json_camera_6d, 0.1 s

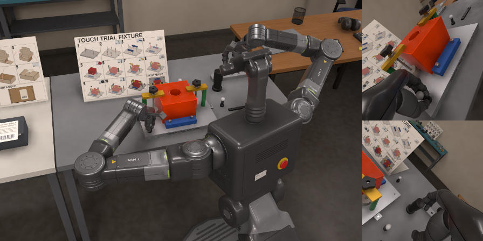R 225 -249 1594, -4 74 67, -52 -58 62, 54, tips 15 13 124, 24 82 125, 6 82 126, -10 40 66, -22 39 59. L -134 29 1515, -1 71 70, -23 68 -69, 3, tips 15 -35 124, 23 -54 125, 6 -53 125, -10 -43 56, -22 -41 51. Base. Camera 1084, 4 -74 -67
{"right": {"position": [0.225, -0.249, 1.594], "rotation": [-0.850, 0.328, -0.412, -0.525, -0.582, 0.621], "gripper": 0.054, "thumb": [0.015, 0.013, 0.124], "index": [0.024, 0.082, 0.125], "middle": [0.006, 0.082, 0.126], "ring": [-0.010, 0.040, 0.066], "little": [-0.022, 0.039, 0.059]}, "left": {"position": [-0.134, 0.029, 1.515], "rotation": [0.974, 0.163, -0.156, -0.225, 0.685, -0.693], "gripper": 0.003, "thumb": [0.015, -0.035, 0.124], "index": [0.023, -0.054, 0.125], "middle": [0.006, -0.053, 0.125], "ring": [-0.010, -0.043, 0.056], "little": [-0.022, -0.041, 0.051]}, "base": [0.000, 0.000, 0.000]}

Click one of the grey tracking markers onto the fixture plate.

{"right": {"position": [0.225, -0.249, 1.594], "rotation": [-0.850, 0.327, -0.413, -0.525, -0.582, 0.621], "gripper": 0.054, "thumb": [0.014, 0.012, 0.124], "index": [0.024, 0.082, 0.125], "middle": [0.006, 0.082, 0.126], "ring": [-0.010, 0.040, 0.066], "little": [-0.021, 0.039, 0.059]}, "left": {"position": [-0.134, 0.030, 1.517], "rotation": [0.974, 0.163, -0.156, -0.226, 0.685, -0.693], "gripper": 0.000, "thumb": [0.014, -0.045, 0.121], "index": [0.022, -0.050, 0.123], "middle": [0.006, -0.046, 0.122], "ring": [-0.010, -0.044, 0.056], "little": [-0.021, -0.041, 0.051]}, "base": [0.000, 0.000, 0.000]}
